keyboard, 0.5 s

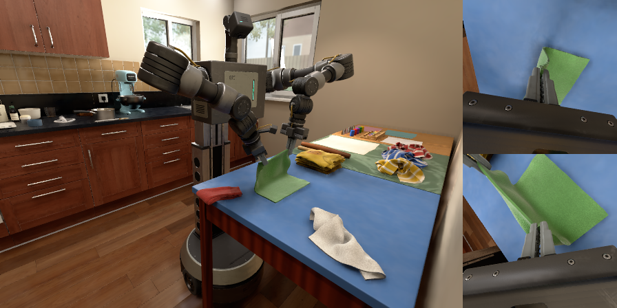R 137 304 798, 46 81 35, 21 29 -93, 4. L 266 306 927, -14 99 -1, 70 9 -71, 3. Base. Camera 1266, 1 33 94, 100 -2 0

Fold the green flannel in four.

R> d20 f11 s19 i6 e13 j9 x4 L> d22 f10 s21 i8 j9 x1
